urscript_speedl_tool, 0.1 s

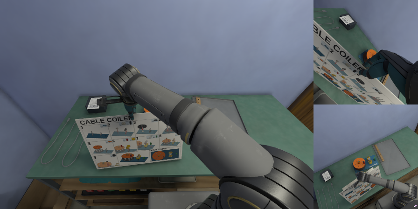R -94 377 344, 2 98 -19, -9 19 98, 0, tips 14 33 105, 18 42 105, 5 43 105. Base. Camera 674, 0 67 74, 100 0 0

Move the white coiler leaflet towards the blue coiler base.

speedl(in_tool([-0.001, 0.045, 0.029, 0.09, 0.00, 0.00]), a=5)
rq_move(254)
set_thumb([0.000, 0.000, 0.000])
set_index([0.000, 0.000, 0.000])
set_middle([0.000, 0.000, 0.000])
set_base([0.000, 0.000, 0.00])
